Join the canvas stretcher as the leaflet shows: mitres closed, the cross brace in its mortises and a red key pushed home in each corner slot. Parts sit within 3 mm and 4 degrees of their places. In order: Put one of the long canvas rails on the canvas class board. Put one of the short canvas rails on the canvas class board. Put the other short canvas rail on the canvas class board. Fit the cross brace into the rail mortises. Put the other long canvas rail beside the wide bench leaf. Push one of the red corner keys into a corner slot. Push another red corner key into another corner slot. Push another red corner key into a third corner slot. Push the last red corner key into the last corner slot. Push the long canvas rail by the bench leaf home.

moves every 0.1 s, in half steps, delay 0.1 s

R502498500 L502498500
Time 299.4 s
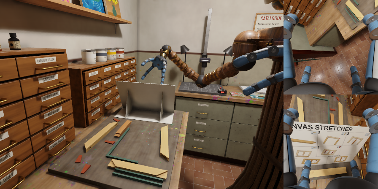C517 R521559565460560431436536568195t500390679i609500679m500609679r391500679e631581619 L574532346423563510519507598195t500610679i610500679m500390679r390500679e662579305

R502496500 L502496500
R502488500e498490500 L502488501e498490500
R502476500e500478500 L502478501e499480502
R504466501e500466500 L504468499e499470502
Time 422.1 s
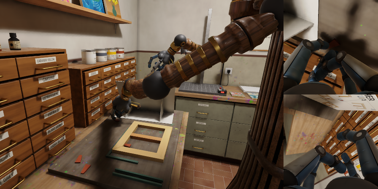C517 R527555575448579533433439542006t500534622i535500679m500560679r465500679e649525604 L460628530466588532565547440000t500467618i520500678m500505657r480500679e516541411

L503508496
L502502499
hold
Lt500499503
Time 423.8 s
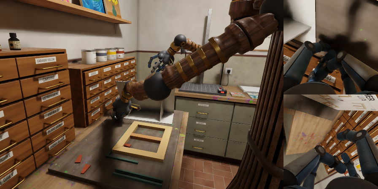C517 R527555575448579533433439542005t500534622i535500679m500560679r465500679e649525604 L460631530466588532565547439000t500467617i513499676m500505657r487500677e517542412

hold
L503496496
L503494496
L503490496
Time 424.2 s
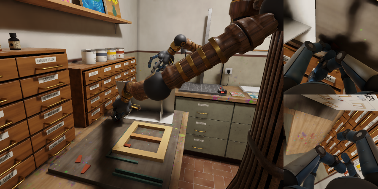C517 R527555575448579533433439542006t500534622i535500679m500560679r465500679e649525604 L460631530466588532565547440000t500467618i513500676m500504657r487500677e517542411

L501486497
L501480497e492488502
L501476497e491486500
L501470497e491488500
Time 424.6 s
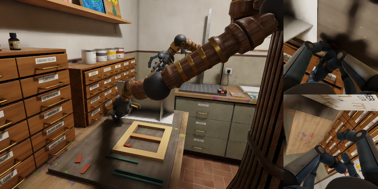C517 R527555575448579533433439542005t500534622i535500679m500560679r465500679e649525604 L460628530466588532564547440000t500467617i513500676m500504657r487501677e516541411

L504468495e492490498
L514470488500496500500e496496488
L528478480500492500500e501504481
L548488467500488500500e508520468
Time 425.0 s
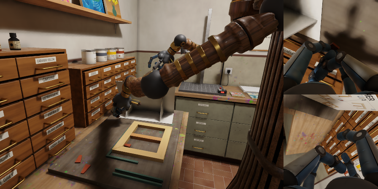C517 R527555575448579533433439542006t500534622i535500679m500560679r465500679e649525604 L461622529465588532565547440000t500467618i513500676m500504657r487501677e515539408

L568496452500482500500e518534458
L586500440500476500500e529544453
L594500434500472500500e534548452
L599500431500470500500e539550459
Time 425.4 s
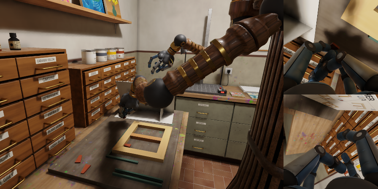C517 R527555575448579533433438542005t500534622i535500679m500560679r465500679e650525604 L475620520462588527572547449000t500467617i513500676m500504657r487501677e519546397

L598500434498470501500e545550465
L593502436497474499500e544544472
L585504443497476499500e542540477
L566504453498480501500e534530486
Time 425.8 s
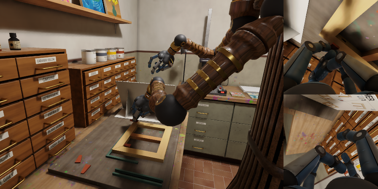C517 R527555575448579533433439542005t500534622i535500679m500560679r465500679e650525604 L495620505457588520581548466000t500467618i513500676m500504657r487501677e528558387

L546508466498486501500
L525518482497492499500
L510526493
L503530496
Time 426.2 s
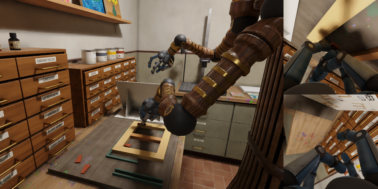C517 R527555575448579533433439542006t500534622i535500679m500560679r465500679e649525604 L506622498455588515584548474000t500467618i513500676m500504657r487501677e534563384

L503528496
L503520496
L501512497
hold
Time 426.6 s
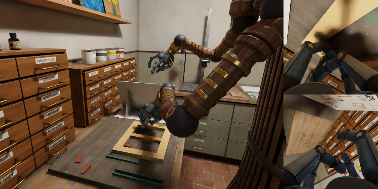C517 R527555575448579533433439542005t500534622i535500679m500560679r465500679e649525604 L506628498455588514584547474000t500467618i513500676m500504657r487501677e536565384

hold
hold
hold
hold
hold
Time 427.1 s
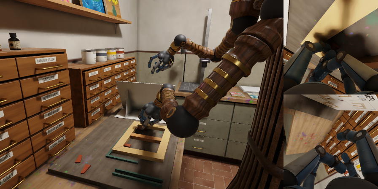C517 R527555575448579533433439542005t500534622i535500679m500560679r465500679e649525604 L506629498455588514584547474000t500467617i513500676m500504657r487501677e537565384

L500498500498502501500
L496500502e487490509
L498500501498502501500e489492508
L497498499
L497498499
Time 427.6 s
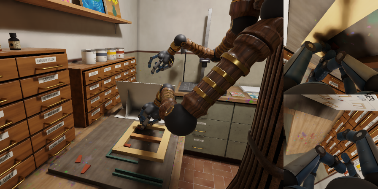C517 R527555575448579533433439542006t500534622i535500679m500560679r465500679e649525604 L505629499454588513584547473000t500467618i513500676m500504657r487501677e535564385

L495498498
L493498499
L493498499
L492498502
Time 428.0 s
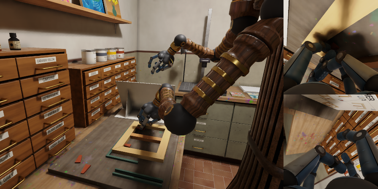C517 R527555575448579533433439542005t500534622i535500679m500560679r465500679e649525604 L504629499454588513584547472000t500467618i513500676m500504657r487501677e535563385

L492498502
L489498501
L489498501
L491498500
